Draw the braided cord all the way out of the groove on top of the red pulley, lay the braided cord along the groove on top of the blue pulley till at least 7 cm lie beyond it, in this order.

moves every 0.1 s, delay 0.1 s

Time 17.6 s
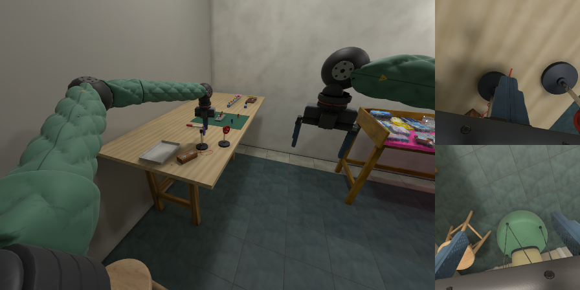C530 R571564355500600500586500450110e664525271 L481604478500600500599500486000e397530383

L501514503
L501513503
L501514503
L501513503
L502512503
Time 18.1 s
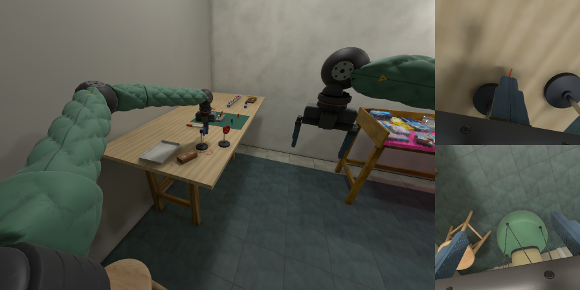C530 R571564355500600500586500450110e664525271 L481612480500600500599500486000e399533384

L502513503e516508507
L501511502
L500505501
hold
L500498498
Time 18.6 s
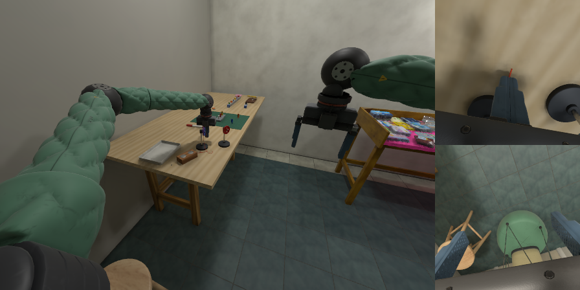C530 R571564355500600500586500450110e664525271 L482618482500600500599500486000e402535386

L500498498
hold
L500498499500500500530
hold
hold
hold
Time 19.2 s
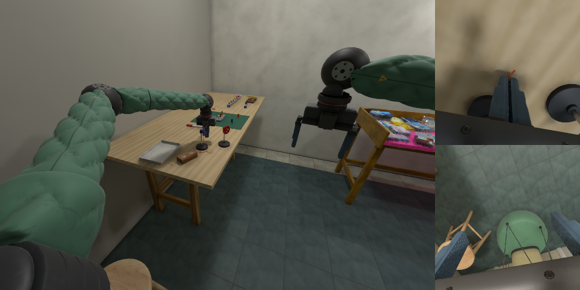C530 R571564355500600500586500450110e664525271 L482618482500600500599500486012e402535386

hold
hold
L500495498
L500489498
L500480499
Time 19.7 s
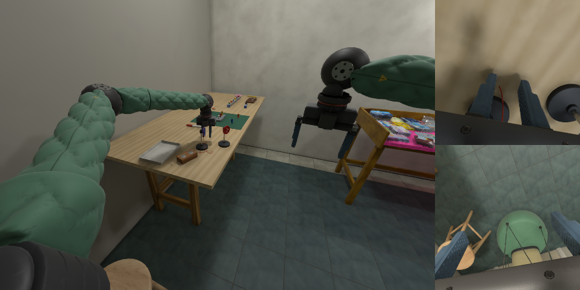C530 R571564355500600500586500450110e664525271 L482618482500600500599500486030e402535386

L501467499
L501457498e509488501
L500451496e508484500
L500448493e506483498
L499448487e501485497
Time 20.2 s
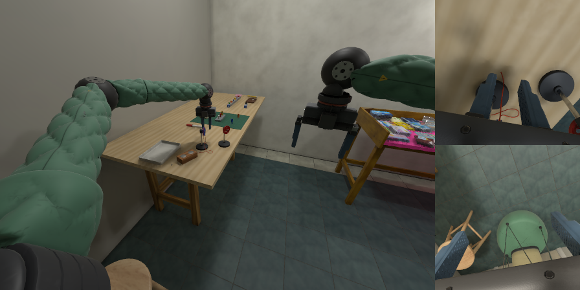C530 R571564355500600500586500450110e664525271 L482602482500600500599500486030e400529384

L498450480e496486495
L496455473e491487493
L496461467e488490492
L496467464e485493491
L497474465e487495492
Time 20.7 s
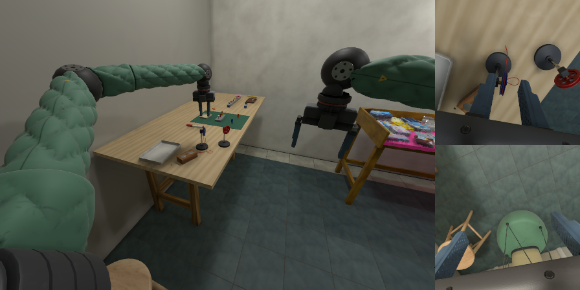C530 R571564355500600500586500450110e664525272 L480578471500600500599500486030e392521378

L497484473e492498495
L498490480
L499495490
hold
hold
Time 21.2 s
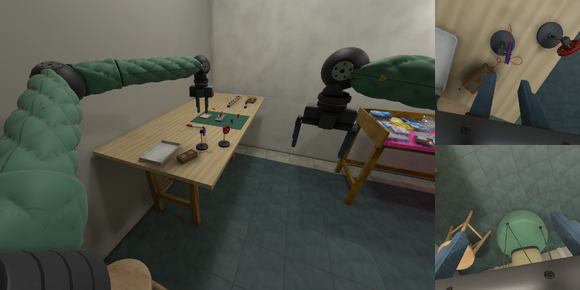C530 R571564355500600500586500450110e664525272 L479571460500600500599500486030e384519374

hold
hold
hold
hold
hold
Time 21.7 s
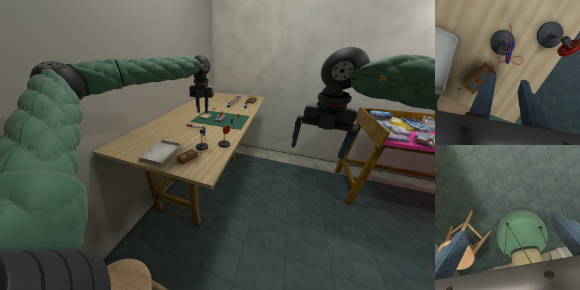C530 R571564355500600500586500450110e664525272 L479571459500600500599500486030e385519374

hold
hold
hold
hold
hold
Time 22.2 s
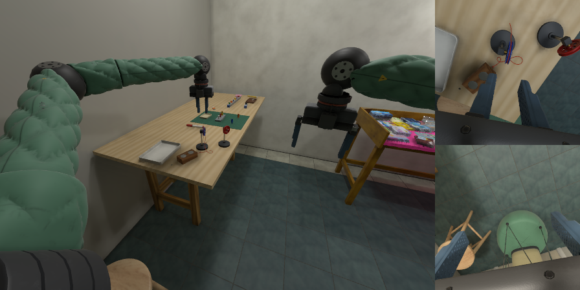C530 R571564355500600500586500450110e664525272 L479571459500600500599500486030e385519374

done
